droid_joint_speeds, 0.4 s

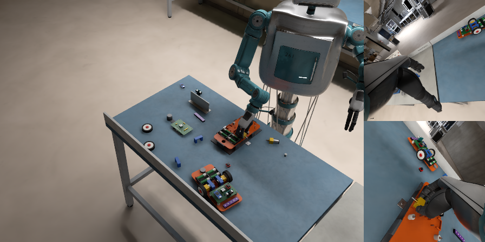R joints 21 12 -36 99 -12 -93 57, 461 -160 59, -6 -5 -100, 91 -42 -4, 18, tips 15 30 124, 24 62 125, 6 62 125. L joints 44 38 -15 122 41 -110 32, 467 279 327, 0 0 -100, -100 0 0, 96, tips 15 12 123, 21 -106 124, 4 -106 125. Torso joints 430. Base. Camera 1771 42 1389, -67 -28 -69, -38 92 0

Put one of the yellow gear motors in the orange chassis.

[-0.17, 0.09, 0.02, 0.14, -0.07, 0.22, 0.13, 0.97, 0.000, 0.000, 0.000, 0.000, 0.000, 0.000, 0.000, 0.000, 0.000, 0.00, 0.00, 0.00, 0.00, 0.00, 0.00, 0.00, 0.00, 0.000, 0.000, 0.000, 0.000, 0.000, 0.000, 0.000, 0.000, 0.000, 0.000, 0.000, 0.000, 0.000]
